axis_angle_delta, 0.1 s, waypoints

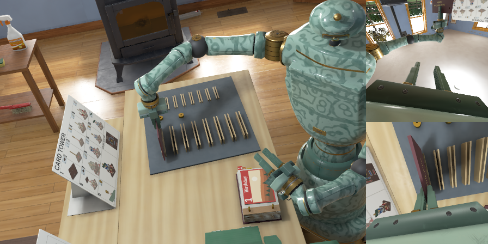R 566 -500 136, 0 -1 -100, -79 62 -1, 5. L 520 -13 224, -14 -94 32, 95 -4 30, 36. Base. Camera 1254 543 1257, -46 -58 -67, -68 72 -16

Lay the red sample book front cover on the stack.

right position: 0.0 0.0 4.3; rotation: -0.37 -0.92 -0.13 0.2; gripper: 0.0
left position: 0.0 0.1 0.0; rotation: 0.62 0.18 0.77 0.7
base: 0.0 0.0 0.0
